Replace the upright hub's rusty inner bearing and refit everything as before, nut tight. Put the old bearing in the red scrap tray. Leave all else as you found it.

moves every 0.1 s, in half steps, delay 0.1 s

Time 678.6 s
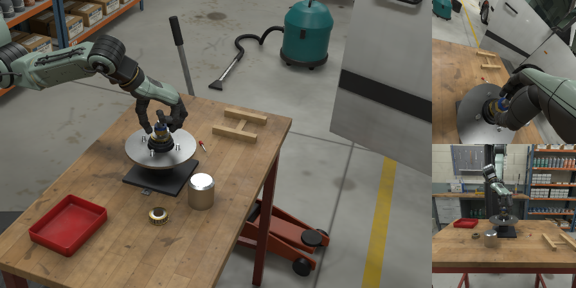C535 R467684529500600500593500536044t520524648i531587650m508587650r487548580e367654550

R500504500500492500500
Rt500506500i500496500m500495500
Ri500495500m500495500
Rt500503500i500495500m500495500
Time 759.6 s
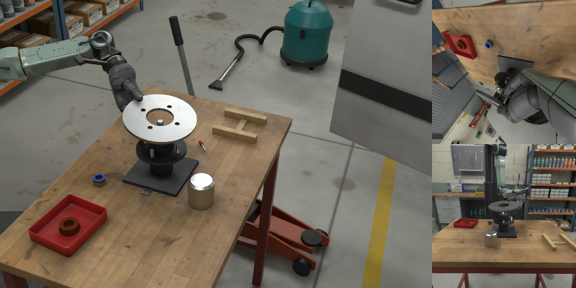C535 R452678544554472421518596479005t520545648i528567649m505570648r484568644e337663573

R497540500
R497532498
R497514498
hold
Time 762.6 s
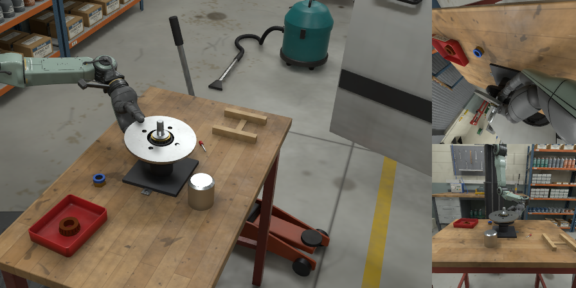C535 R452692545554469422520595476005t520545648i530567648m505570648r484569644e339663574

hold
R498492499497500498500
R497494500502500504500
R497496500510500510500
R498496499517502513500
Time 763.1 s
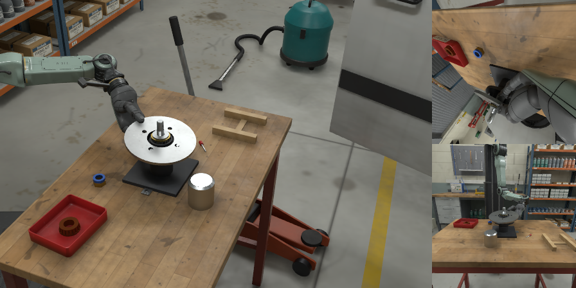C535 R452692545556475421515597480005t520545648i530567648m505570648r484569644e338663574

R498496499521502516500
R497498500523500516500t505545473i496475488m502485493r501495499
R497500500525500517500
R500498500525500517500
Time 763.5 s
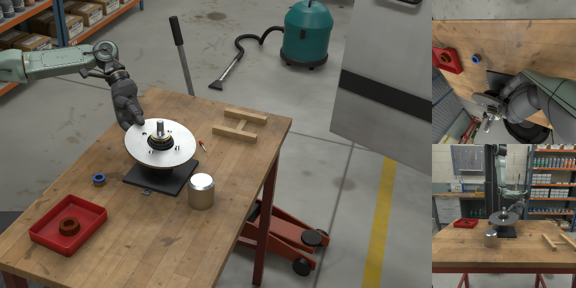C535 R452694545557498418501600499002t520547647i529567649m506569648r484570645e340663573

R500498500527500518500t505542475i497473487m500487494r500493497
R500498500528500519500
R500498500528500519500
R500502500527500518500t504539477i498470486m500485493r501492497
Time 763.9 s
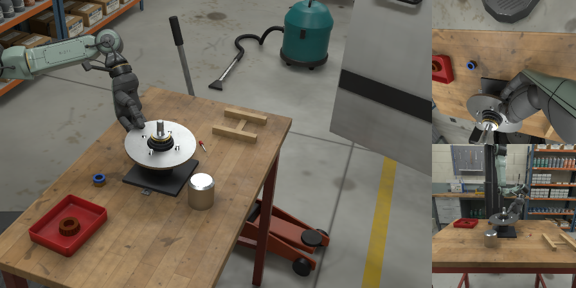C535 R452695545556521420488598517001t521549646i528569650m506570649r484570645e343663573

R500506500525500517500
R500504500525500514500
R502508497523500516500t502522490i499482493m501491495r501494498
R506506492t501502500i500498499m501498499r500498499
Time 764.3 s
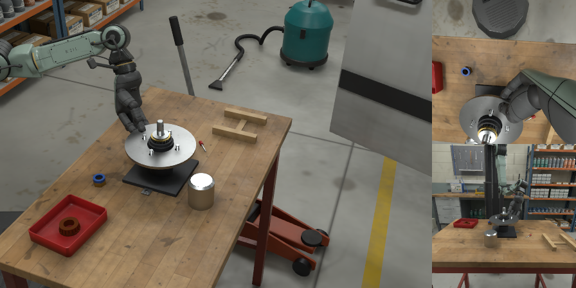C535 R452697545552543426475590535000t520551645i527570651m504571650r484572646e350661572

R506502492506500502500t500499500i500500499m501499499r500499499
Rt500498500i500499499m501499499
R498504499t500499500i500499499m500499499r500499499
Rt500499500i500500499m500500499
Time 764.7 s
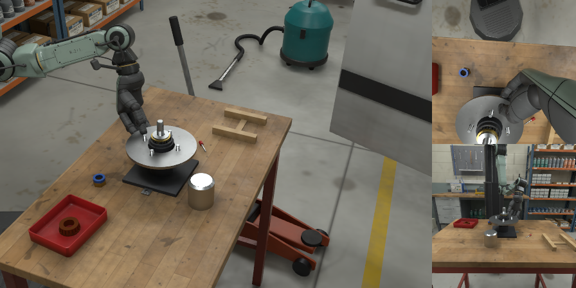C535 R452698544550550429471587541006t520548645i527573650m505573650r484574647e353661571

Rt501496500i500504500m500504499r500503499
Rt501489502i500507500m500508500r500506499
R500500500t500487503i500506500m500507500r501506499
Ri500502500m500502501r500503500
